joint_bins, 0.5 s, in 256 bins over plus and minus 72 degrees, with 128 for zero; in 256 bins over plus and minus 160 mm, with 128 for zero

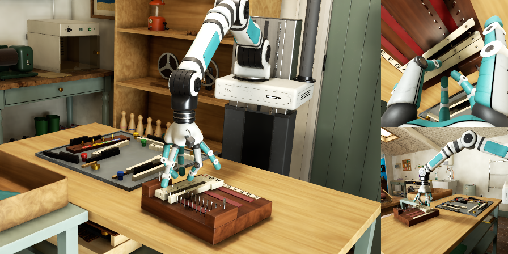R joints -5 56 68 4 55 109, 737 72 889, 2 5 -100, -28 -96 -6, 29, tips 0 -23 147, 104 -33 137, 13 18 146, -13 19 146, -104 -34 136. Torso joints 703. Base. Camera 1815 628 1358, -86 -43 -26, -46 89 5

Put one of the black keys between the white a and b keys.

128 128 129 128 128 128 49 128 128 128 132 127 124 128 128 128 128 128 128 125 127 125 128 128 128 128
